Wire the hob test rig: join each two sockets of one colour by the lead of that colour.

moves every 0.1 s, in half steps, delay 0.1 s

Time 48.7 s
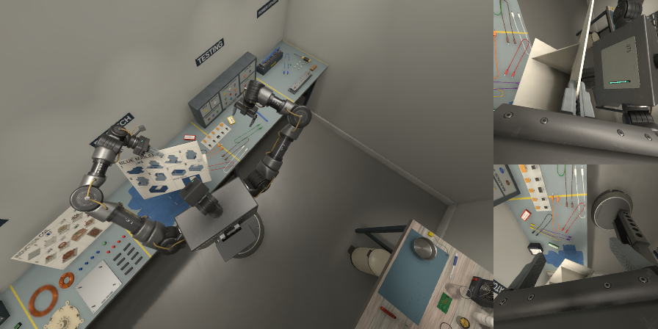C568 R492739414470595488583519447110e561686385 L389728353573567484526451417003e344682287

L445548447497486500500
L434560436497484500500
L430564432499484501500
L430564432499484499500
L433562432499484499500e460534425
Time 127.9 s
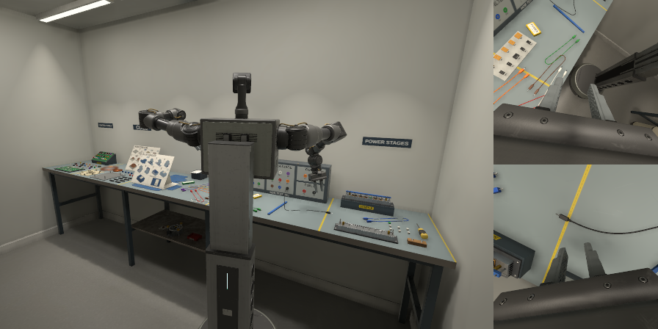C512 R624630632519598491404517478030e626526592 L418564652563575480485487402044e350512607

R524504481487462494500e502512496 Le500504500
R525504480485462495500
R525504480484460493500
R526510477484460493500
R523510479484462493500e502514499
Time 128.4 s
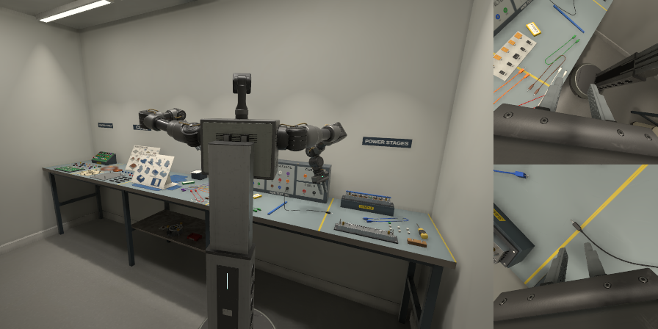C512 R630631627529595487418517445030e626527592 L418564652563575480485487402044e350512607

R524510481484464493500e503518498
R524514478482462494500
R524518481482462494500
R521524480482462494500
R516530483482462494500e492524507
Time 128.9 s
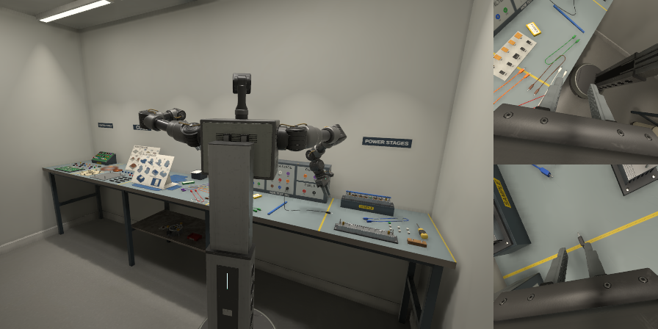C512 R636635622538591484441511420030e626530592 L418564652563575480485487402044e350512607

R513538487484464496500e495536503
R510546489485468498500e496540500
R508546493490474499500e500542496
R505538497494480501500e500538496
R505524497e503526493
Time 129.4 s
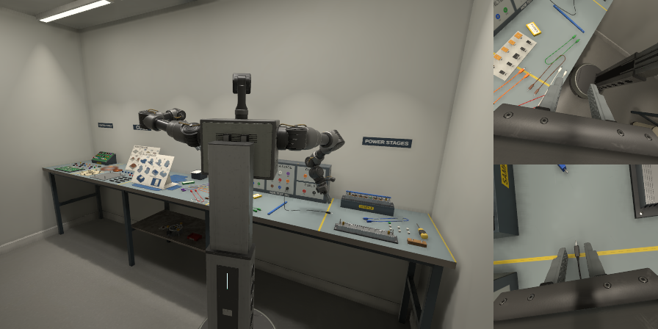C512 R638645620544588485466501406030e625538593 L418564653563575480485487402044e350512607

R502508499498496501500
hold
hold
hold
R499512503500504500490
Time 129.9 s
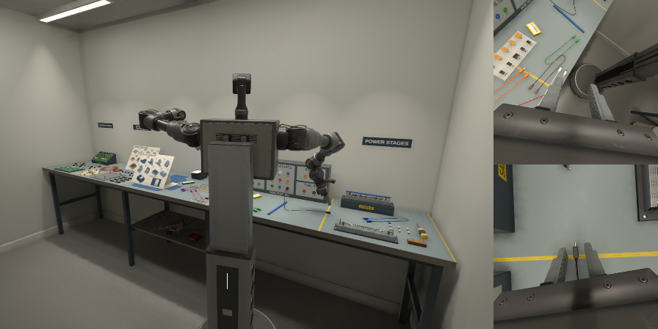C512 R639647619544588485469500405030e625541592 L418564653563575480485487402044e350512607

R498524508502510499500
R496540512500516500500
R496548516500518500500
R497550514500514500500
R498544508502508499500e480548502
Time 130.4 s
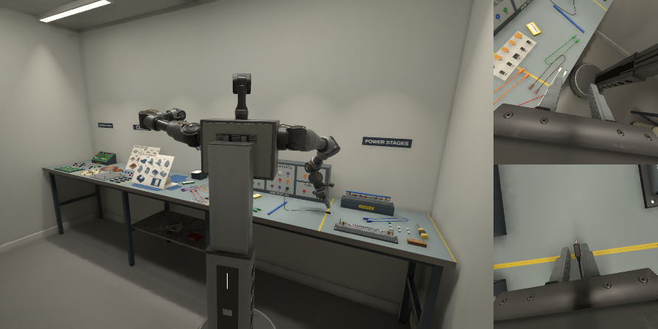C512 R638655622543588480459499409020e620548596 L418564653563575480485487402044e350512607

R501536502e490540495
R504528495
R502516499
R500506500500500500500
hold
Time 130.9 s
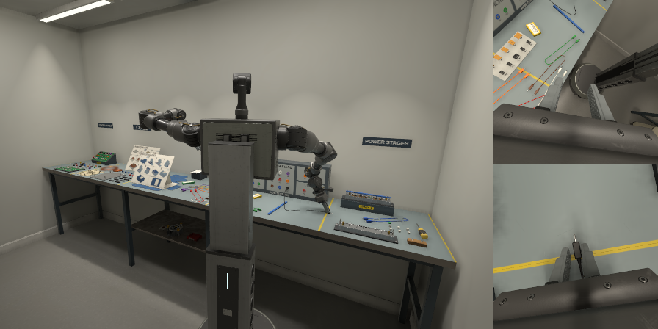C512 R639662622543588480457500410020e617556596 L418564652563575480485487402044e350512607

R500500500
hold
R502500499500500500480
hold
hold
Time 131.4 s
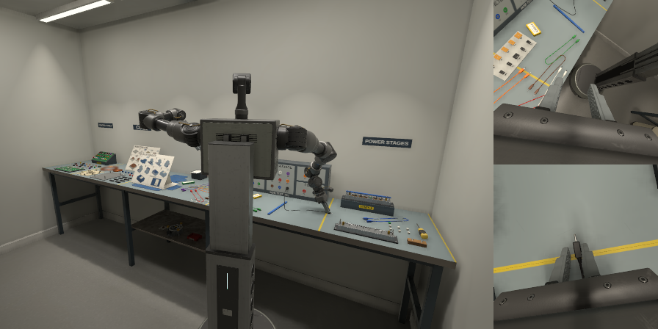C512 R639662622543588480457500410020e617556596 L418564652563575480485487402044e350512607

hold
hold
hold
R500490500
R500472500
R498446501503504501500
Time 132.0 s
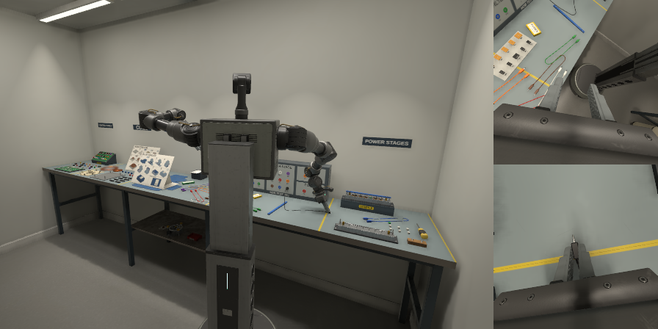C512 R638661622543588480457500410011e617556596 L418564653563575480485487402044e350512607

R497424502507514500500
R496418500510524501500
R496428500513532502500
R497444502514536503500
R498456504516538504500e521464485
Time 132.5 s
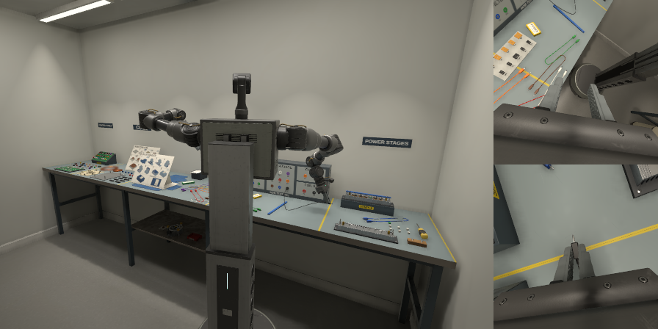C512 R637644623538590480443506418011e624544593 L418564652563575480485487402044e350512607

R498462504516538504500e518462487
R498466501516538504500e518466484
R497466499515538505500
R497468499515538505500e519476481
R498468501515540505500e517472485
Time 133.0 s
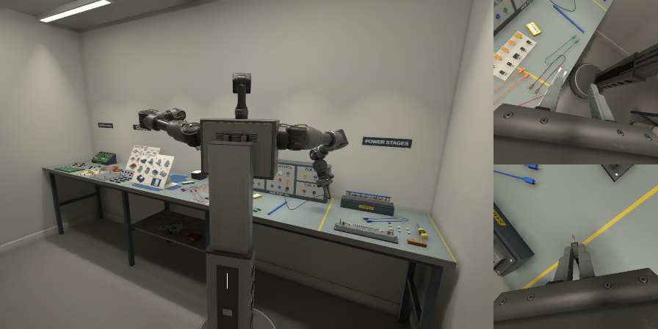C512 R637635623529594482419513443011e629536589 L418564653563575480485487402044e350512607

R497470502515540505500
R497470502514540503500
R498472501512538504500
R498472501512538504500e513474483
R498472501512540504500e513472483
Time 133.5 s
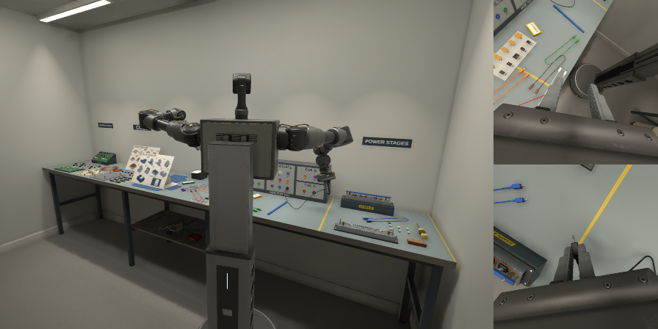C512 R636627624519597485404515475011e633531584 L418564653563575480485487402044e350512607

R497472502511540503500e513480483
R498474501512540504500e513478478
R497472502510540505500e510474482 Le499498498
R497472499509540504500e510480482
R497470502509540504500e510484482
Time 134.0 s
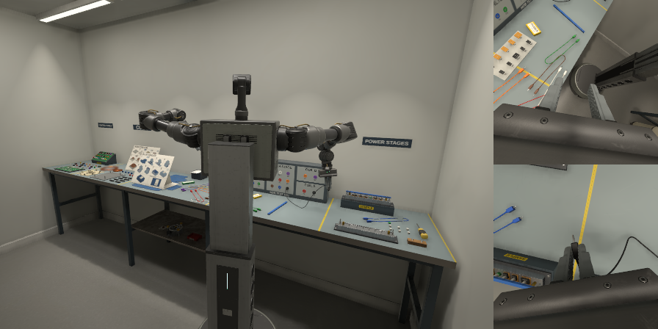C512 R636620624511599489401512511011e636525579 L418564653563575480485487402044e350513607

R497476502509538504500e513492478
R497474502509540504500e511490479
R495474503509540504500e511486479
R495474503509540504500e509482480
R496472505509540504500e509484480
